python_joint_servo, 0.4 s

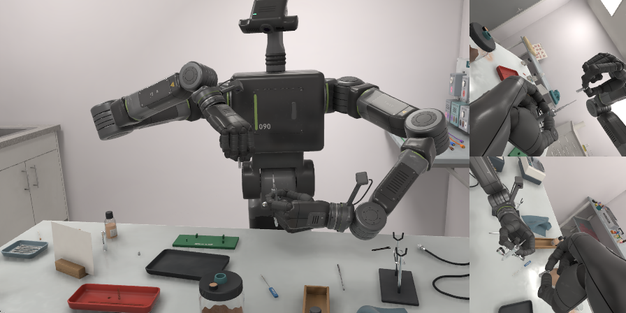R joints 84 48 -65 116 78 -74 25, 444 -110 253, 5 4 -100, 73 68 6, 0, tips 18 35 106, 19 54 108, 6 44 68, -10 41 60, -22 40 54. L joints 79 27 -114 75 -146 -58 -38, 436 -40 176, -65 -73 21, -75 67 2, 0, tips 19 -36 106, 19 -55 108, 7 -45 62, -11 -43 55, -23 -42 51. Torso joints 369. Base. Camera 1378 -71 502, -97 -5 -24, -4 100 -4
right.servo_j([1.468, 0.838, -1.126, 2.032, 1.368, -1.284, 0.434])
right.gripper.move(0.000)
right.move_thumb(0.018, 0.035, 0.106)
right.move_index(0.019, 0.054, 0.108)
right.move_middle(0.006, 0.044, 0.068)
right.move_ring(-0.010, 0.041, 0.060)
right.move_little(-0.022, 0.040, 0.054)
left.servo_j([1.371, 0.478, -1.996, 1.313, -2.552, -1.006, -0.661])
left.gripper.move(0.000)
left.move_thumb(0.019, -0.036, 0.106)
left.move_index(0.019, -0.055, 0.108)
left.move_middle(0.007, -0.045, 0.062)
left.move_ring(-0.011, -0.043, 0.055)
left.move_little(-0.023, -0.042, 0.051)
torso.move(0.369)
base.move(0.000, 0.000, 0.000)

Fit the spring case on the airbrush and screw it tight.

right.servo_j([1.522, 0.618, -1.186, 2.011, 1.189, -1.385, 0.739])
right.move_thumb(0.018, 0.038, 0.106)
right.move_index(0.019, 0.052, 0.106)
right.move_little(-0.021, 0.040, 0.054)
left.servo_j([1.372, 0.479, -1.996, 1.315, -2.552, -1.003, -0.662])
left.move_thumb(0.020, -0.055, 0.095)
left.move_index(0.024, -0.035, 0.090)
left.move_little(-0.022, -0.042, 0.050)
